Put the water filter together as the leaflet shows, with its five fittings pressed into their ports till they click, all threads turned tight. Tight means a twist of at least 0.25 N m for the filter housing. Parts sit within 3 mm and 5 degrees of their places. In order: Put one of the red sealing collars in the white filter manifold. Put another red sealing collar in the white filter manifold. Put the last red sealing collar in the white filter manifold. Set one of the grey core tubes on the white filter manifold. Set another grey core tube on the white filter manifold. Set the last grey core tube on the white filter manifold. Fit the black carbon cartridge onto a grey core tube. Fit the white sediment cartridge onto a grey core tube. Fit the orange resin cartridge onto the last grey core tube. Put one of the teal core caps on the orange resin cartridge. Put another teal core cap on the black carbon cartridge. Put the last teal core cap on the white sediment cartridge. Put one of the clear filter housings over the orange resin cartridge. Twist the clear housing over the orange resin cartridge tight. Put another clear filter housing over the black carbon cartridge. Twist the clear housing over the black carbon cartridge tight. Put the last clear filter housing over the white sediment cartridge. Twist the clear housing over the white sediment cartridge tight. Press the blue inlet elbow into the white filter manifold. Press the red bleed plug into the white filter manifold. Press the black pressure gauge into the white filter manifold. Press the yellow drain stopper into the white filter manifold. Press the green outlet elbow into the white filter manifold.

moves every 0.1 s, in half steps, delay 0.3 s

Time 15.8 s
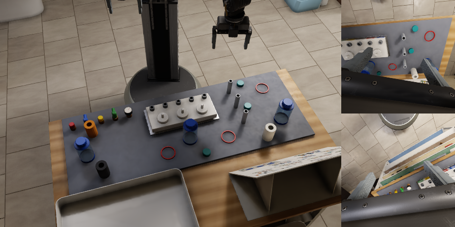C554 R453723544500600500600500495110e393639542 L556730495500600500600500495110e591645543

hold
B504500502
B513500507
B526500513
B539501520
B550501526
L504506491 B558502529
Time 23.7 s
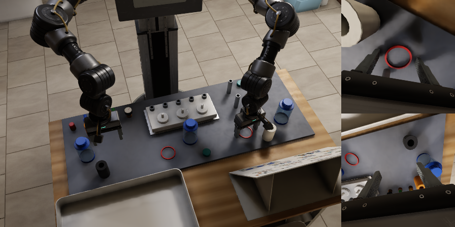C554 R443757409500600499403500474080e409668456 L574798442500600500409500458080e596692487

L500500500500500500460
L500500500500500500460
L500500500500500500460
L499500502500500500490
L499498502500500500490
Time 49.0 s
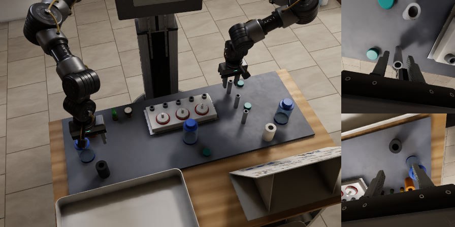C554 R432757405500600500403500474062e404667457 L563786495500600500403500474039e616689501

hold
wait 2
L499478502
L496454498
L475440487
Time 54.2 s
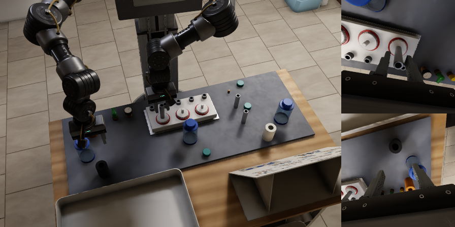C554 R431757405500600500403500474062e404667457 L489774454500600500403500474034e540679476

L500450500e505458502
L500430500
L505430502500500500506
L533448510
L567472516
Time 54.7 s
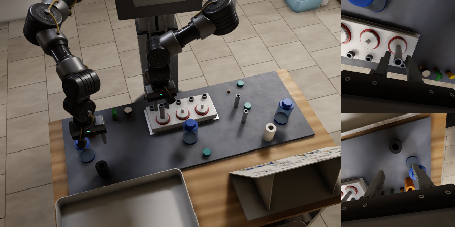C554 R431757405500600500403500474062e404667457 L489770454500600500403500474034e541675476

L599498524
L612512528
L620518531
L619520533e610504518
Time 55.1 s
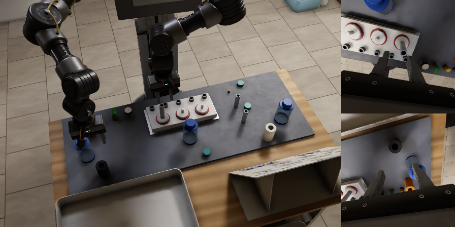C554 R431757405500600500403500474062e404667457 L497759456500600500403500474040e553667476

L617522532e610504524
L615522531e609506530
L617524532e607510536
L620524531e602510542
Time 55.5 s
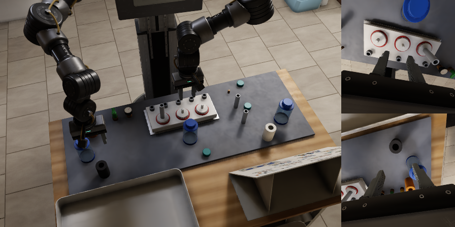C554 R432757405500600500403500474062e404667457 L517762461500600500403500474040e570668478

L618526530
L616526529
L612526529
L603526528
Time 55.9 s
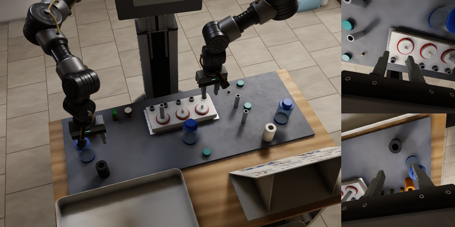C554 R431757405500600500403500474062e404667457 L540767467500600500403500474040e591670485

L578522521
L551520514
L524512506
hold
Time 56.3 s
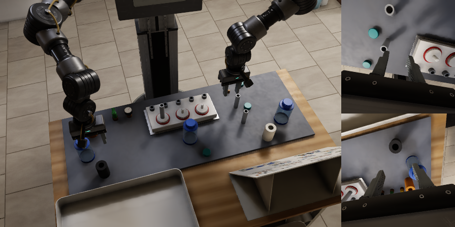C554 R432757405500600500403500474062e404668457 L564773473500600500403500474040e612674498

L500498500
hold
hold
hold
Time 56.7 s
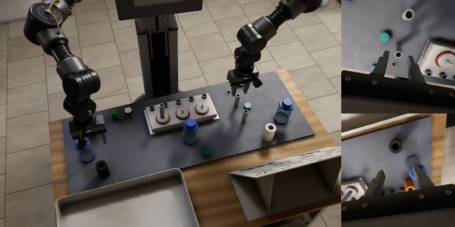C554 R432757405500600500403500474062e404668457 L568775475500600500403500474040e614675500

L499520502e494506493
L497538503e491518490
L497548501e491530490
L497546501
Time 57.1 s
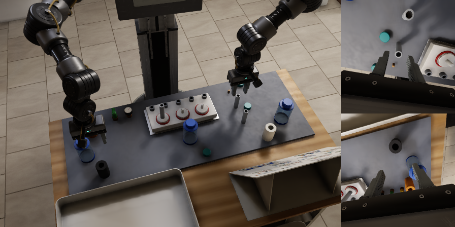C554 R432757405500600500403500474062e404668457 L569775475500600500403500474040e614675500

L500536500
L502526501
L500514500
hold
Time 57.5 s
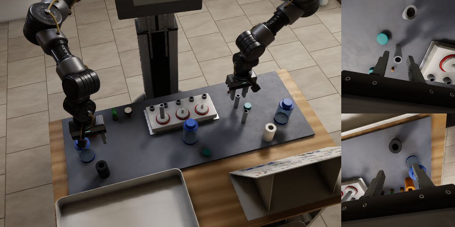C554 R431757405500600500403500474062e404667457 L568783475500600500403500474040e613681498

hold
L500498500500500500460
hold
hold
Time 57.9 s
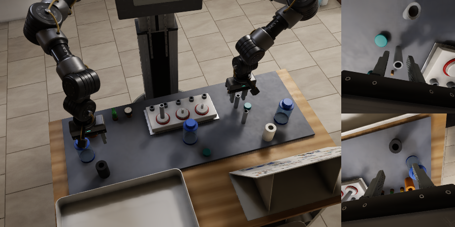C554 R432757405500600500403500474062e404667457 L568786475500600500403500474040e613682498

hold
hold
hold
hold
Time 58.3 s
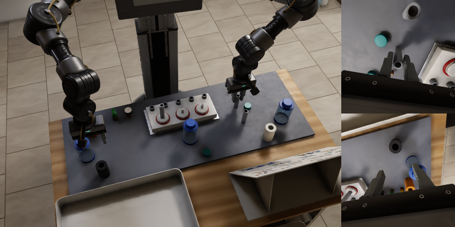C554 R432757405500600500403500474062e404667457 L568786475500600500403500474019e613682498

hold
L500478500
L497452501
L480430496
L458424490
L431430483
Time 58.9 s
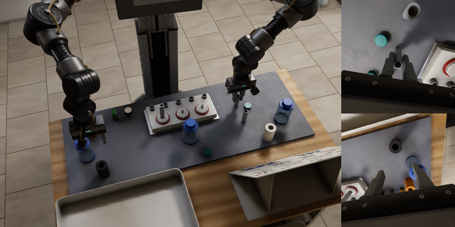C554 R432757405500600500403500474062e404667457 L568784475500600500403500474018e613680499

L412442477e432458455
L398456475e416464448
L392464472
L390470471
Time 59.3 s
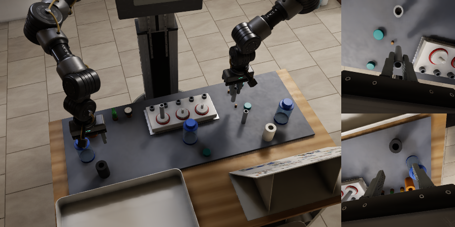C554 R432757406500600500403500474062e404667457 L561771473500600500404500474018e609673496

L390476471
L390484471
L390490471
L394498473e401500472
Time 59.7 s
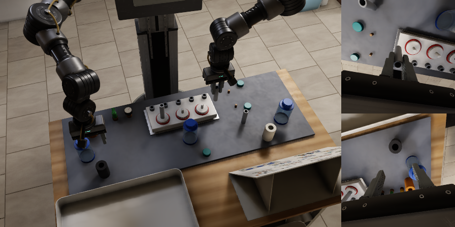C554 R431757405500600500403500474062e404667457 L538763467500600500403500474018e587667484

L406506476
L431516483
L458520490
L484516497
